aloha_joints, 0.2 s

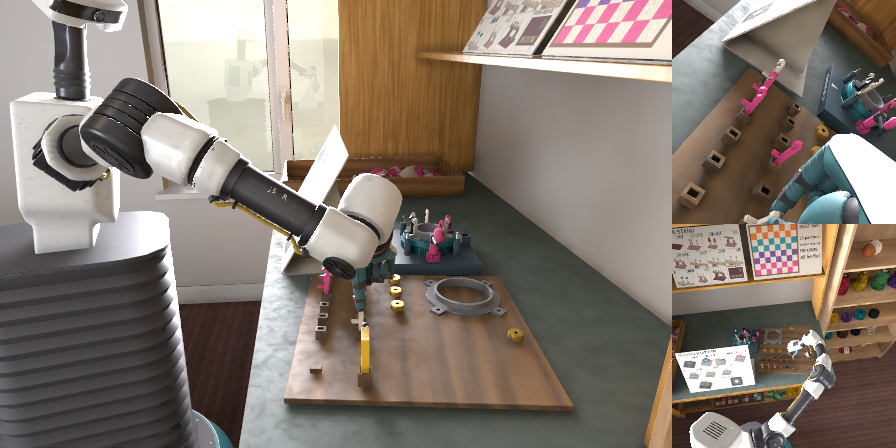R joints -37 117 66 -6 66 69, 476 -483 83, 0 0 -100, 41 91 0, 0, tips 15 39 124, 16 54 126, 6 44 64, -10 42 56, -22 41 52. Torso joints 237. Base. Camera 210 -1144 477, 30 89 -34, 94 -33 -2
[-0.654, 2.036, 1.147, -0.113, 1.152, 1.210, 0.00, 0.015, 0.039, 0.124, 0.016, 0.054, 0.126, 0.006, 0.044, 0.064, -0.010, 0.042, 0.056, -0.022, 0.041, 0.052, 0.237, 0.000, 0.000, 0.000]

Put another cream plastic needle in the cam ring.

[-0.650, 2.036, 1.147, -0.116, 1.154, 1.214, 0.00, 0.016, 0.050, 0.120, 0.018, 0.043, 0.121, 0.006, 0.044, 0.063, -0.010, 0.041, 0.056, -0.022, 0.042, 0.051, 0.237, 0.000, 0.000, 0.000]
